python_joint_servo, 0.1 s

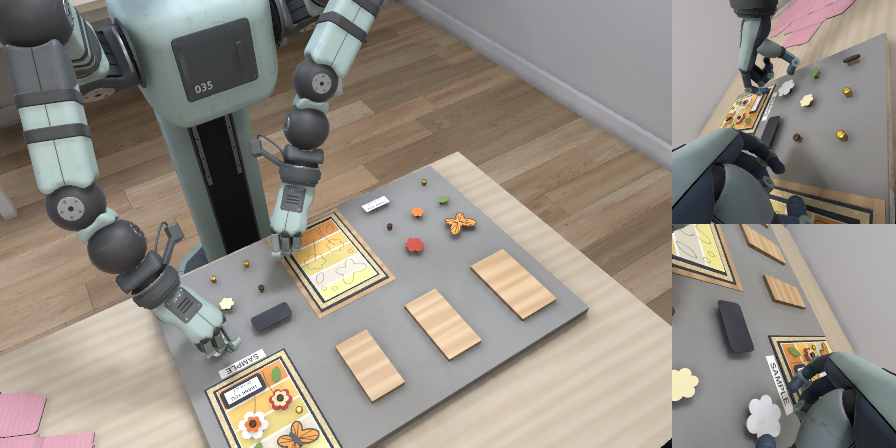R joints 136 7 -13 104 -28 -1 -33, 548 -219 841, 0 1 -100, 87 49 0, 29, tips 13 10 91, 13 68 92, 5 36 63, -8 34 56. L joints 129 8 46 115 19 11 -26, 451 -50 852, -5 -10 -99, -76 65 -3, 14, tips 14 -21 90, 14 -60 91, 5 -37 62, -9 -34 55. Torso joints 629. Base. Camera 1006 -243 1516, -61 32 -73, 51 86 -5
right.servo_j([2.368, 0.115, -0.219, 1.822, -0.486, -0.016, -0.584])
right.gripper.move(0.029)
right.move_thumb(0.013, 0.010, 0.091)
right.move_index(0.013, 0.068, 0.092)
right.move_middle(0.005, 0.036, 0.063)
right.move_ring(-0.008, 0.034, 0.056)
left.servo_j([2.244, 0.144, 0.806, 2.000, 0.333, 0.183, -0.458])
left.gripper.move(0.014)
left.move_thumb(0.014, -0.021, 0.090)
left.move_index(0.014, -0.060, 0.091)
left.move_middle(0.005, -0.037, 0.062)
left.move_ring(-0.009, -0.034, 0.055)
torso.move(0.629)
base.move(0.000, 0.000, 0.000)

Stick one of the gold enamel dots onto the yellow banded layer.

right.servo_j([2.365, 0.119, -0.225, 1.811, -0.491, -0.030, -0.594])
right.gripper.move(0.028)
right.move_thumb(0.013, 0.009, 0.091)
right.move_index(0.013, 0.067, 0.092)
right.move_middle(0.005, 0.036, 0.061)
right.move_ring(-0.008, 0.034, 0.055)
left.servo_j([2.232, 0.060, 0.830, 1.935, 0.300, 0.123, -0.563])
left.gripper.move(0.015)
left.move_thumb(0.014, -0.019, 0.090)
left.move_index(0.015, -0.055, 0.091)
left.move_middle(0.005, -0.037, 0.063)
left.move_ring(-0.009, -0.034, 0.056)
